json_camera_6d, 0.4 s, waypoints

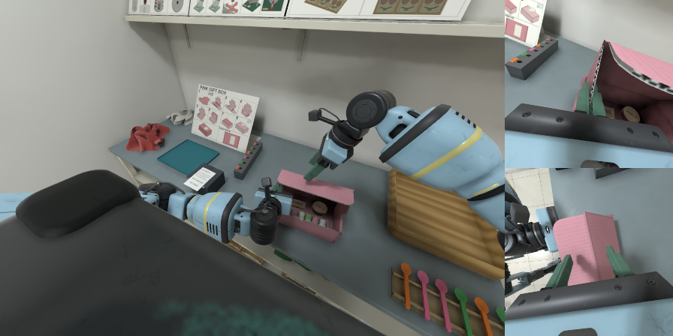R 174 2 496, -31 58 75, 42 -63 65, 63. L 97 66 607, 33 -39 86, 94 18 -28, 2. Base. Head 27 43. Camera 593, 0 -73 -69
{"right": {"position": [0.174, 0.002, 0.496], "rotation": [-0.852, -0.521, 0.052, 0.423, -0.626, 0.654], "gripper": 0.063}, "left": {"position": [0.097, 0.066, 0.607], "rotation": [0.050, -0.904, -0.425, 0.943, 0.183, -0.277], "gripper": 0.002}, "base": [0.000, 0.000, 0.000], "head": [0.479, 0.755]}

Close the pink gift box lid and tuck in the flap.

{"right": {"position": [0.172, 0.018, 0.514], "rotation": [-0.855, -0.516, 0.048, 0.416, -0.628, 0.658], "gripper": 0.063}, "left": {"position": [0.098, 0.065, 0.607], "rotation": [0.047, -0.900, -0.432, 0.944, 0.181, -0.275], "gripper": 0.004}, "base": [0.000, 0.000, 0.000], "head": [0.479, 0.755]}
